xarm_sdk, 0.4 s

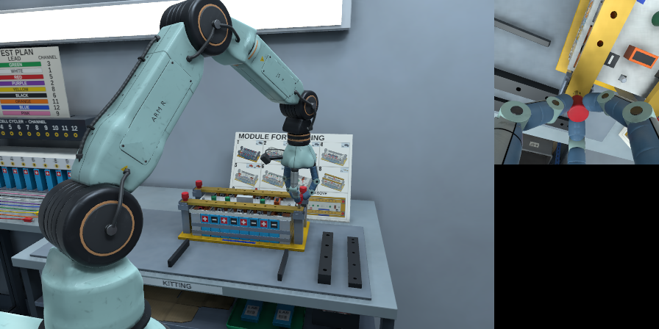R 467 -263 162, 4 0 -100, 99 -14 4, 15, tips 0 -13 146, 13 8 146, -15 9 146. Base. Camera -453 -362 526, 93 24 -28, 25 -97 -3
arm.set_servo_cartesian([466.7, -263.2, 161.7, 177.9, -0.1, 82.1])
arm.set_gripper_position(87)
arm.move_thumb(0.0, -13.0, 145.8)
arm.move_index(13.0, 8.2, 145.8)
arm.move_middle(-15.0, 9.0, 145.5)
base.move(0.0, 0.0, 0.0)

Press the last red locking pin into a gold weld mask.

arm.set_servo_cartesian([466.6, -263.1, 151.8, 177.8, -0.1, 82.1])
arm.set_gripper_position(79)
arm.move_thumb(0.0, 11.3, 130.7)
arm.move_index(-15.8, -8.9, 123.6)
arm.move_middle(13.5, -7.9, 124.1)
base.move(0.0, 0.1, 0.0)
